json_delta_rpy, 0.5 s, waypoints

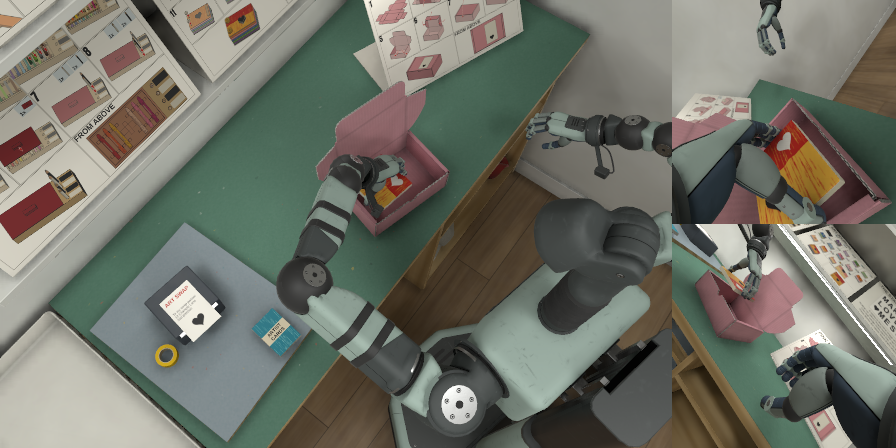R 351 -367 924, 39 18 -90, 82 38 43, 32, tips 13 17 104, 17 61 105, 4 62 105, -10 62 102. L 494 -37 909, 0 -1 -100, -5 100 -1, 81, tips 13 17 100, 18 -94 102, 4 -92 104, -11 -93 101. Base. Camera 57 402 2119, 33 -23 -92, -64 -77 -4

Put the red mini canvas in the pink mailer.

{"right": {"position": {"x": 0.0, "y": 0.2, "z": 0.0}, "rotation": {"roll": 0.1, "pitch": 0.0, "yaw": 0.0}, "thumb": {"thumb_x": 0.0, "thumb_y": 0.4, "thumb_z": 0.0}, "index": {"index_x": 0.0, "index_y": 0.1, "index_z": 0.0}, "middle": {"middle_x": 0.0, "middle_y": -0.1, "middle_z": 0.0}, "ring": {"ring_x": 0.0, "ring_y": 0.1, "ring_z": 0.0}}, "left": {"position": {"x": 13.8, "y": -43.5, "z": -79.2}, "rotation": {"roll": -0.5, "pitch": -0.2, "yaw": -6.1}, "thumb": {"thumb_x": -0.6, "thumb_y": -3.9, "thumb_z": 1.1}, "index": {"index_x": -0.5, "index_y": 6.9, "index_z": 2.7}, "middle": {"middle_x": 0.5, "middle_y": 3.5, "middle_z": 0.5}, "ring": {"ring_x": 0.0, "ring_y": 2.9, "ring_z": 0.9}}, "base": {"forward": 0.1, "left": -0.1, "turn_left": 0.0}}
